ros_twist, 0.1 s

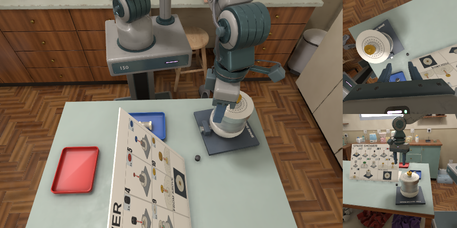R 580 165 196, 1 0 -100, 92 -40 1, 46. Base. Camera 892 -24 627, -59 13 -80, 20 98 1

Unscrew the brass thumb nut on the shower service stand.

twist: {linear: {x: -0.125, y: 0.167, z: 0.042}, angular: {x: 0.03, y: -0.06, z: 0.14}}
gripper: {position: 0.046}
cmd_vel: {linear: {x: 0.000, y: 0.000}, angular: {z: 0.00}}
